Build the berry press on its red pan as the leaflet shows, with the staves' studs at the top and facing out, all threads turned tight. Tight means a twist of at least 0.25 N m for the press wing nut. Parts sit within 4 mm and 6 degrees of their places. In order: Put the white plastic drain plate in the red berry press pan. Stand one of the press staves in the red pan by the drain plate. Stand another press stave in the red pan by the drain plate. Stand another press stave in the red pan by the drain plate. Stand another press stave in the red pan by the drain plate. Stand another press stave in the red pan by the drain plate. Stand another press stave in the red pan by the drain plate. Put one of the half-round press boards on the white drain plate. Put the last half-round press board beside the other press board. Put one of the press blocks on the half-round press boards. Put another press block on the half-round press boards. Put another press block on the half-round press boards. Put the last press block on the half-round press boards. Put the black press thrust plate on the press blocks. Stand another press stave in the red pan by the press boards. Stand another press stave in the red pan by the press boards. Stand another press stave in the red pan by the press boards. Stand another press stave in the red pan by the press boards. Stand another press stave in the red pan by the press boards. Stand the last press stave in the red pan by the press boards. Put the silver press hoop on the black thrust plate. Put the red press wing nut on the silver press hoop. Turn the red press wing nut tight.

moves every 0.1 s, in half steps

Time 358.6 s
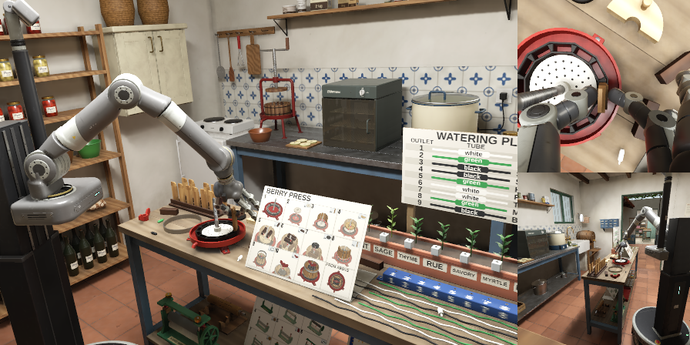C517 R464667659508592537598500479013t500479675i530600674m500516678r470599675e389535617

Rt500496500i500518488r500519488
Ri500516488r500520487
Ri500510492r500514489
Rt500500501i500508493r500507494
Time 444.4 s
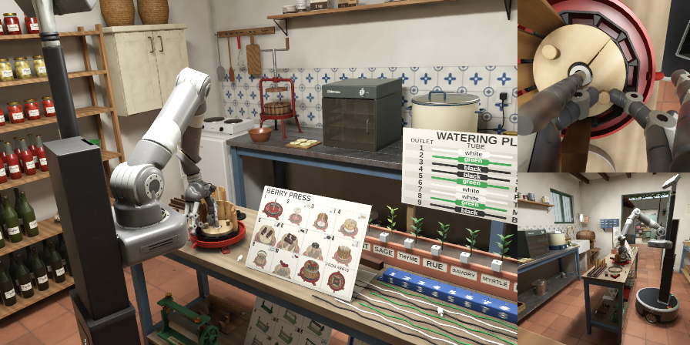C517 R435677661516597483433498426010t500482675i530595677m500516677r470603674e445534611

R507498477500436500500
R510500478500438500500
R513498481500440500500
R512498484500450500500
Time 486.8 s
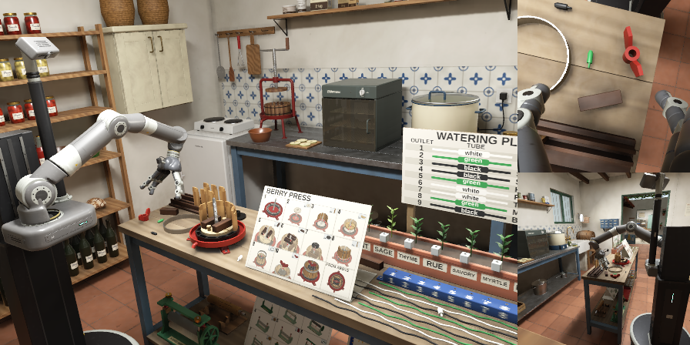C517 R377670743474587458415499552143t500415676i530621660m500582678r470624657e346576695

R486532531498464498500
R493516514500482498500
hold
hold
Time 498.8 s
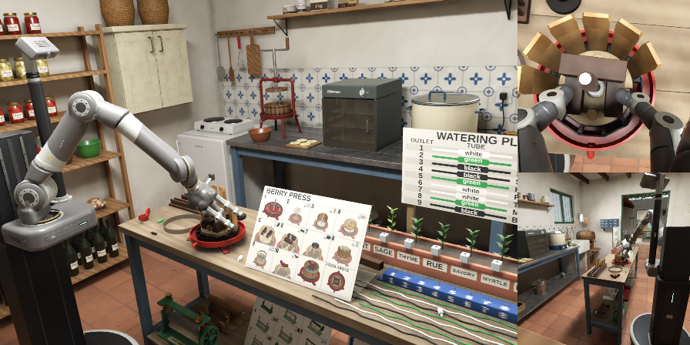C517 R445669657532587538577500436053t500447676i530626656m500523678r470626656e347547637

Rm500489498
Rm500489498
Rm500489498
Rm500492498
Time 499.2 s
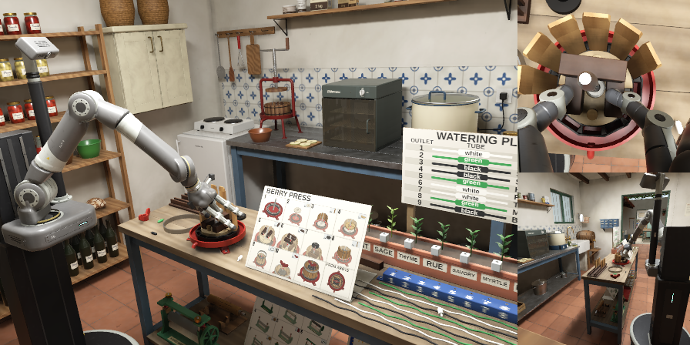C517 R445669657532587538577500436040t500447676i530626656m500511676r470626656e347547637

hold
hold
R508500507
R513500515
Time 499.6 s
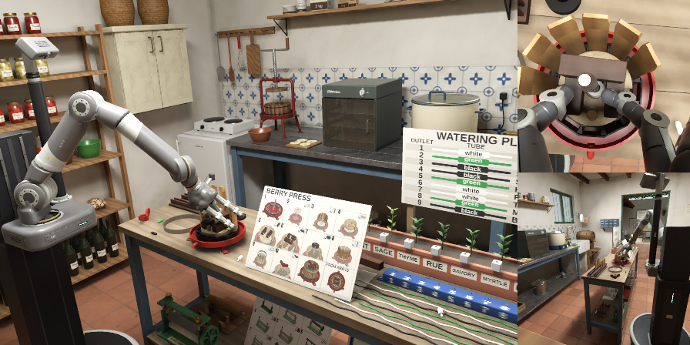C517 R445669658532587538577500436036t500447676i530626656m500506675r470626656e347547637

R513500517
R511498513
R508498507
hold
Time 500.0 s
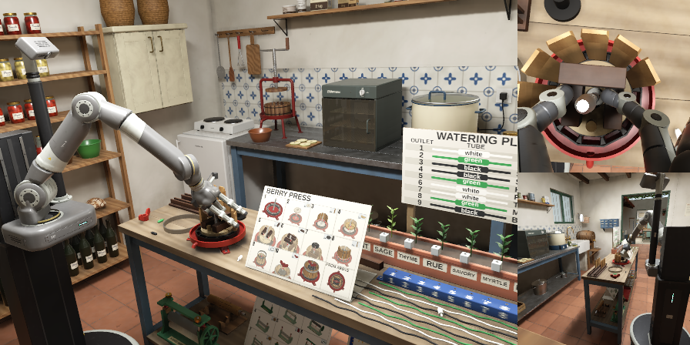C517 R448669661532587538577500436036t500447676i530626656m500506675r470626656e348548638

hold
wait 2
R491498489t500515500i500499501m500522503r500499500
R483492483t500507500m500538503
R487478485496500504500t500496500m500543502r500501499
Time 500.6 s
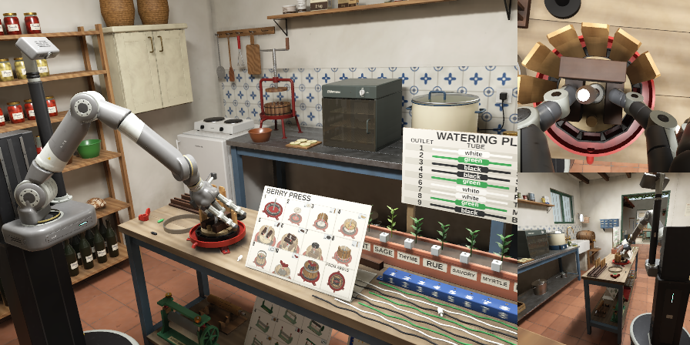C517 R446668659532587538577500436046t500455676i530625656m500524678r470622660e347547637

R495466492489500509500t500484500m500536500r500503497
R496458498483498515500t500485500r500503497
R498450498479498517500r500504496e489496549
R498450498481500515500r500503497
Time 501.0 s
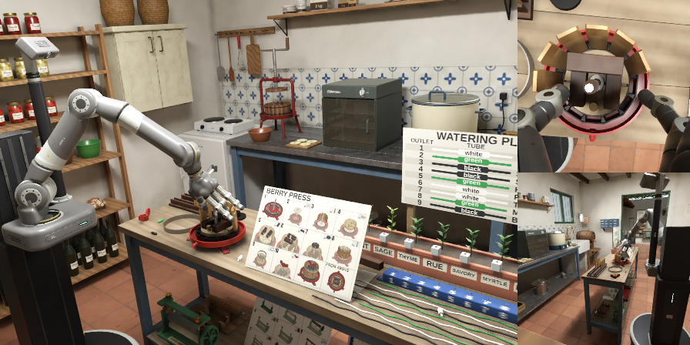C517 R445660657523593529577500436095t500440676i530625656m500558678r470620661e344545644

R498454500485500513500r500503497
R500450498489500507500
R500440500496500504500
R498428502r500503497
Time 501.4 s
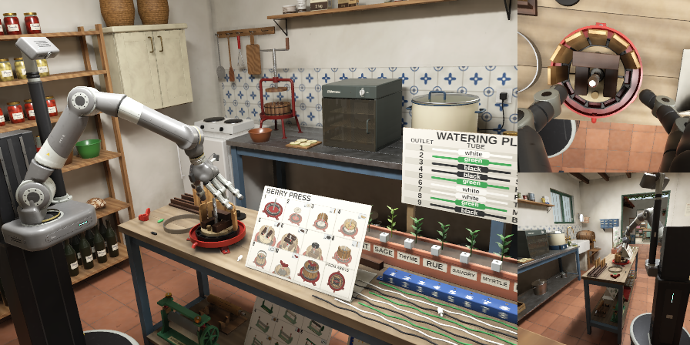C517 R445648657518596522577500436097t500439676i530625656m500559678r470619662e341544648

R496422506
R481434519498500502500r500503497
R464456534r500503497
R451484545496500504500r500503497
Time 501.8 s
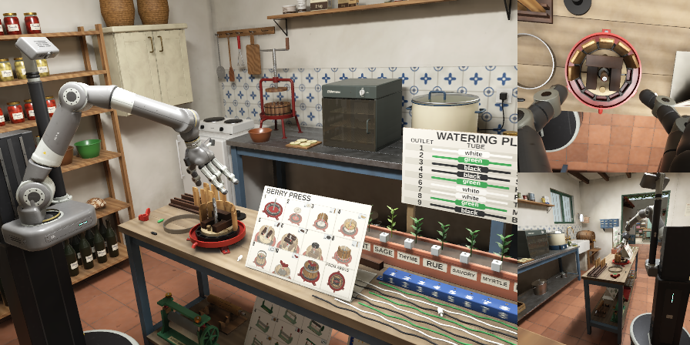C517 R442635660518596521577500436097t500439676i530625656m500560678r470617663e334539648

R442502550496502504500
R432514562496502506500r500505496
R425518569494502506500r500506495
R436514558
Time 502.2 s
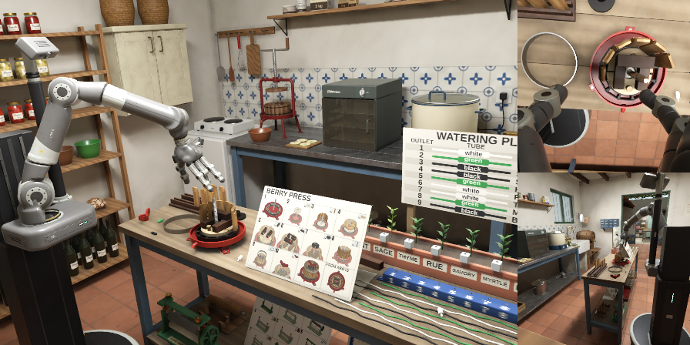C517 R426636674515597517576500435097t500439676i530625656m500560678r470618663e324534651

R455510541496500504500r500505496
R477506518r500505496
Rr500505496
Rr500503497
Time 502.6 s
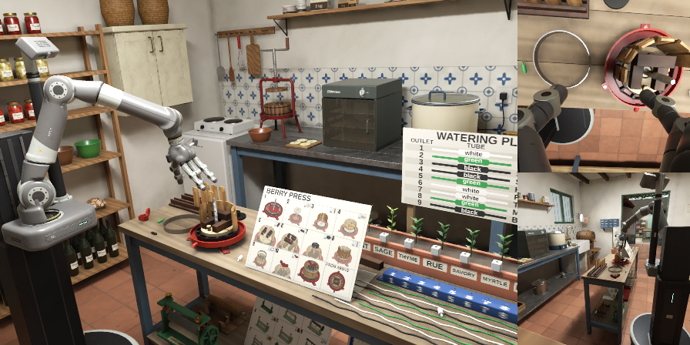C517 R420638680514598515576499435097t500439676i530625656m500560678r470622659e320533652

hold
R500500502
Rr500501499
R500498500 B500500495
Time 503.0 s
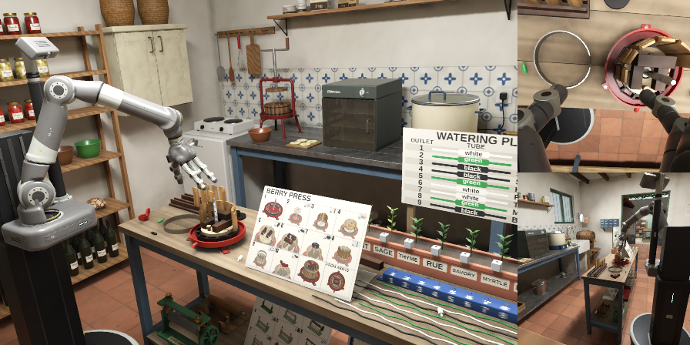C517 R420638680513598515576500435097t500439676i530625656m500560678r470624657e320533652

R500498498 B500500481
R500500496 B500500465
B500500457
B500500461
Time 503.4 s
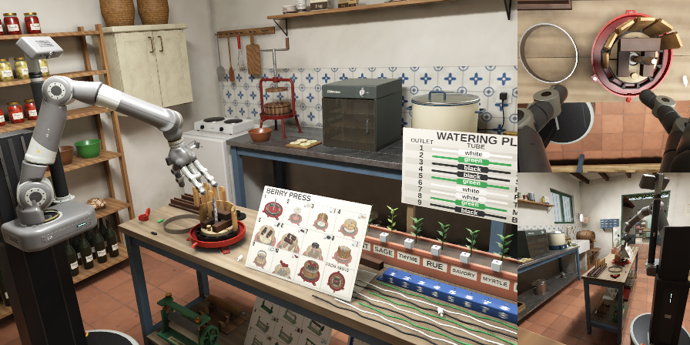C517 R422638669514598514571499429097t500439676i530625656m500560678r470624657e321533648

B500500476
B501500492
R500500504 B505500500
B510500502
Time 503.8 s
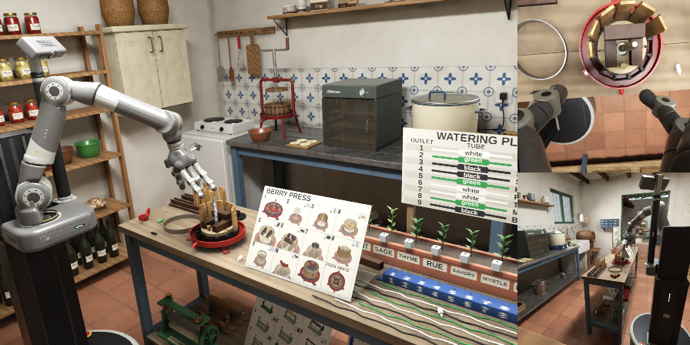C517 R423638659515598513566500425097t500439676i530625656m500560678r470624657e322533645

R502500498 B515500501
B519500501
B524500501
B529500500
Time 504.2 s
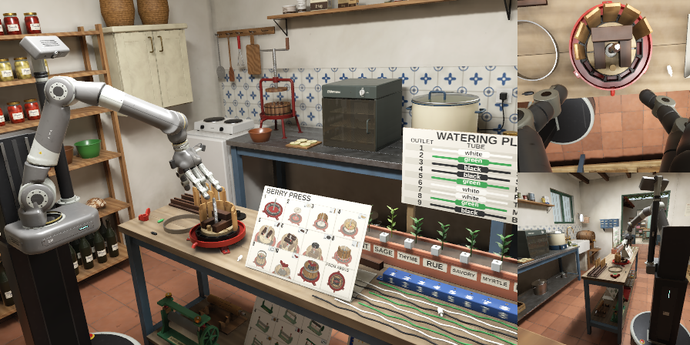C517 R429638655515598513566500425097t500439676i530625656m500560678r470624657e328533640

B534500500
B538500500
B542500500
B547500501
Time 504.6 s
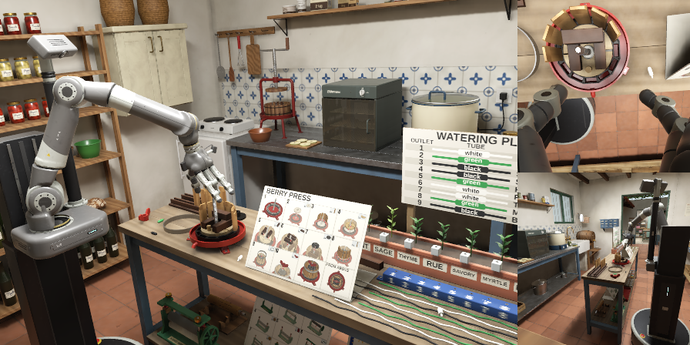C517 R443638643515598513566500425097t500439676i530625656m500560678r470624657e341533629

B551500501
B554500500
B557500500
B560500501
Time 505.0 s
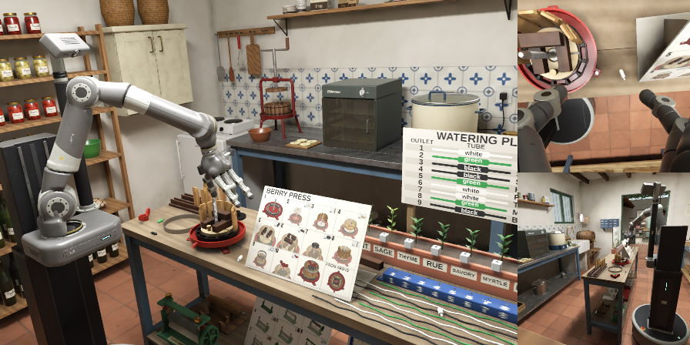C517 R458638630515598513567500425097t500439676i530625656m500560678r470624657e359533613

B562500501
B565500501
B568500501
B569500500
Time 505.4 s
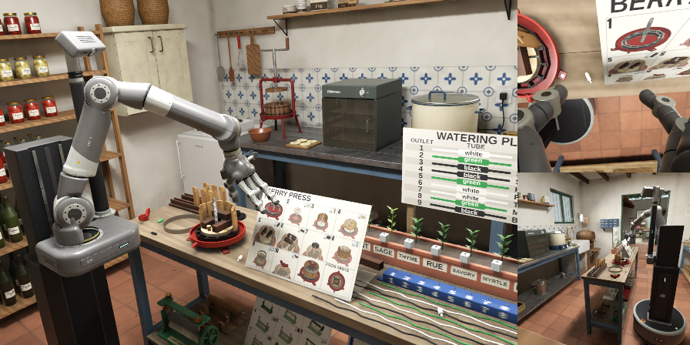C517 R483638609515598513567500426097t500439676i530625656m500560678r470624657e381533594

B570500500
B571500501
B572500501
B573500501
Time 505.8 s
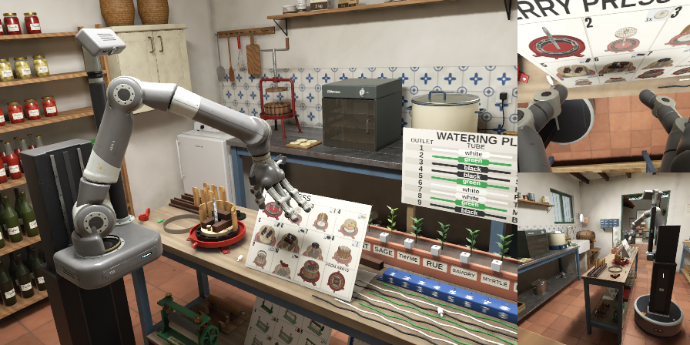C517 R504638591515598513567500426097t500439676i530625656m500560678r470624657e405533574

B573500501
B573500500
B572500500
B571500501
